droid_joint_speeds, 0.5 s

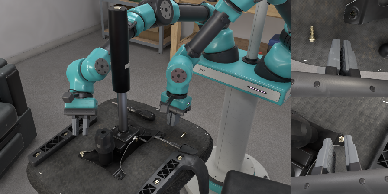R joints -6 71 41 9 39 132, 923 -117 874, 48 43 -76, 68 -74 1, 19. L joints -21 52 105 -43 32 -117, 636 27 831, 10 0 -99, 8 -100 1, 4. Camera 1319 519 1450, -63 -57 -53, -67 74 0

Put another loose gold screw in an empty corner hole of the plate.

[-0.01, -0.37, 0.64, 0.38, -0.15, -0.40, 0.77, 0.09, 0.09, -0.67, 1.31, 0.82, -0.33, 1.00]
